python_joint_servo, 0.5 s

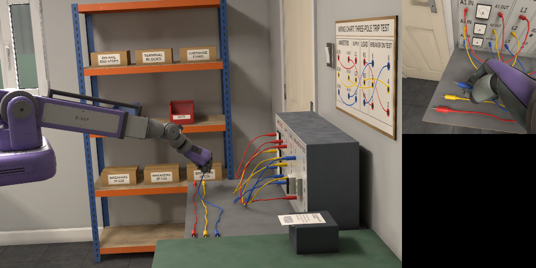R joints -10 74 66 -9 -31 60, 715 134 875, 23 46 -86, 84 -54 -6, 0, tips 16 40 122, 16 64 122, 7 33 74, -8 29 67, -17 31 60. Torso joints 697. Base. Camera 26 -1797 1391, 33 93 -18, 94 -34 -5
arm.servo_j([-0.174, 1.293, 0.066, -0.154, -0.535, 1.044])
arm.gripper.move(0.000)
arm.move_thumb(0.016, 0.040, 0.122)
arm.move_index(0.016, 0.064, 0.122)
arm.move_middle(0.007, 0.033, 0.074)
arm.move_ring(-0.008, 0.029, 0.067)
arm.move_little(-0.017, 0.031, 0.060)
torso.move(0.697)
base.move(0.000, 0.000, 0.000)

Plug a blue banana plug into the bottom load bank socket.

arm.servo_j([-0.057, 1.383, 0.034, -0.399, -0.728, 1.478])
arm.move_thumb(0.017, 0.054, 0.116)
arm.move_index(0.018, 0.049, 0.119)
arm.move_middle(0.007, 0.033, 0.071)
arm.move_ring(-0.008, 0.029, 0.063)
arm.move_little(-0.017, 0.031, 0.058)
